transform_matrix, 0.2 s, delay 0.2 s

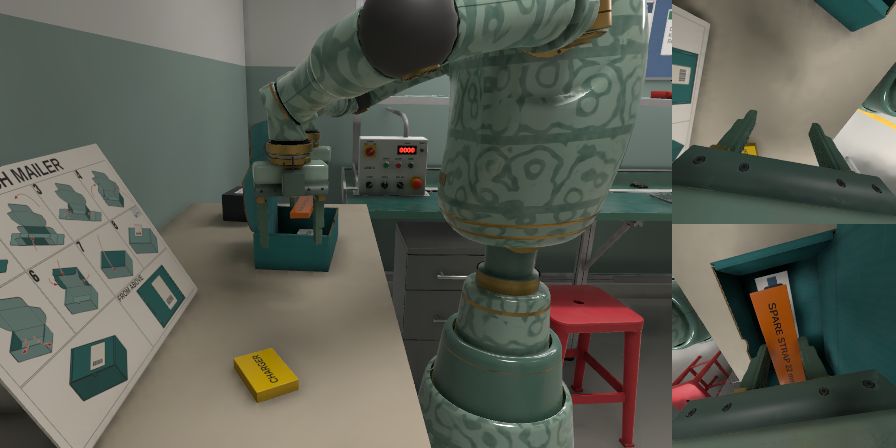R 429 -80 115, 1 -1 -100, 100 -4 1, 39. L 423 210 126, 0 0 -100, -97 -24 0, 73. Base. Camera 334 938 361, 2 -96 -28, -100 -3 1
right matrix: 0.045 0.999 0.005 0.429 0.999 -0.045 -0.012 -0.080 -0.011 0.006 -1.000 0.115; gripper: 0.039
left matrix: 0.244 -0.970 -0.001 0.423 -0.970 -0.244 -0.001 0.210 0.000 0.001 -1.000 0.126; gripper: 0.073
base: 0.000 0.000 0.000

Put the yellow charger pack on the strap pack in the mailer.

right matrix: 0.049 0.999 0.006 0.429 0.999 -0.049 -0.009 -0.080 -0.009 0.006 -1.000 0.115; gripper: 0.037
left matrix: 0.346 -0.938 0.000 0.428 -0.938 -0.346 -0.003 0.308 0.003 0.001 -1.000 0.120; gripper: 0.076
